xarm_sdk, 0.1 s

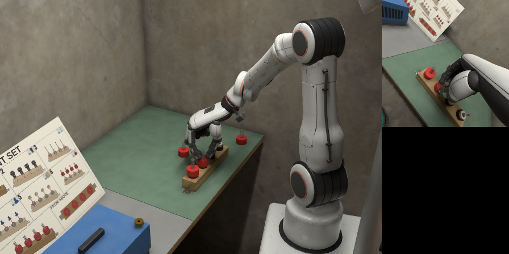R 438 -285 93, 3 0 -100, 99 13 3, 11, tips 21 49 176, 34 80 178, 9 81 178, -14 60 80, -31 59 73. Base. Camera 115 1012 959, 24 -84 -49, -96 -27 -1
arm.set_servo_cartesian([437.7, -285.3, 93.4, 178.5, 0.0, 97.2])
arm.set_gripper_position(66)
arm.move_thumb(21.2, 48.6, 176.3)
arm.move_index(33.6, 79.7, 178.0)
arm.move_middle(9.2, 81.3, 177.6)
arm.move_ring(-13.9, 60.2, 80.1)
arm.move_little(-31.3, 58.8, 72.8)
base.move(0.0, 0.0, 0.0)

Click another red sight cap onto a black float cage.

arm.set_servo_cartesian([437.8, -285.3, 93.3, 178.4, 0.0, 97.2])
arm.set_gripper_position(122)
arm.move_thumb(21.3, 46.6, 176.3)
arm.move_index(33.7, 86.8, 178.1)
arm.move_middle(9.2, 86.8, 177.7)
arm.move_ring(-13.9, 58.2, 88.1)
arm.move_little(-30.3, 55.8, 79.8)
base.move(0.1, 0.0, 0.0)
